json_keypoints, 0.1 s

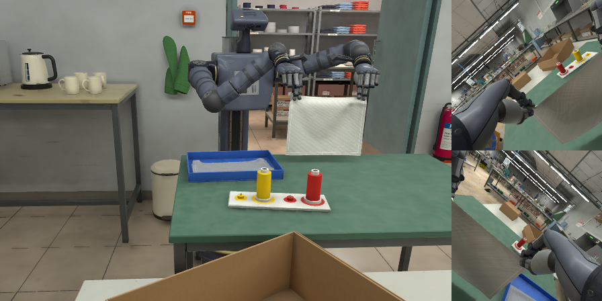R 641 28 249, 38 0 -92, 92 1 38, 0, tips 15 40 125, 25 49 125, 6 49 126, -10 43 56, -22 42 51. L 683 259 250, 37 -14 -92, -87 31 -39, 0, tips 15 -40 125, 24 -49 125, 7 -49 127, -10 -43 56, -22 -42 51. Base. Camera 1840 -518 465, -92 23 -31, 23 97 1
{"right": {"points": [595.5, 27.8, 359.7, 632.1, 27.5, 244.9, 650.6, 27.7, 252.6], "thumb": [15.2, 40.2, 124.9], "index": [24.7, 48.7, 125.2], "middle": [6.1, 48.7, 126.5], "ring": [-9.7, 42.7, 55.9], "little": [-21.8, 41.6, 50.9]}, "left": {"points": [638.9, 275.2, 360.7, 674.1, 262.0, 246.4, 691.4, 255.8, 254.2], "thumb": [14.7, -40.0, 125.0], "index": [24.1, -48.9, 125.3], "middle": [7.3, -49.1, 126.5], "ring": [-9.9, -42.8, 55.8], "little": [-21.7, -42.0, 50.9]}, "base": [0.0, 0.0, 0.000]}

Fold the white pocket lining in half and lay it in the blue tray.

{"right": {"points": [583.1, -11.2, 381.2, 620.1, -10.8, 266.6, 638.6, -10.6, 274.3], "thumb": [16.0, 55.0, 119.8], "index": [21.9, 41.6, 122.5], "middle": [5.0, 40.3, 122.1], "ring": [-10.2, 42.2, 56.3], "little": [-21.2, 40.9, 51.6]}, "left": {"points": [624.3, 236.4, 382.0, 659.6, 224.2, 267.5, 676.9, 218.0, 275.3], "thumb": [16.0, -55.3, 119.7], "index": [21.9, -40.5, 122.5], "middle": [4.9, -40.5, 121.7], "ring": [-10.2, -42.4, 56.1], "little": [-21.3, -41.9, 51.1]}, "base": [0.0, 0.0, -0.001]}
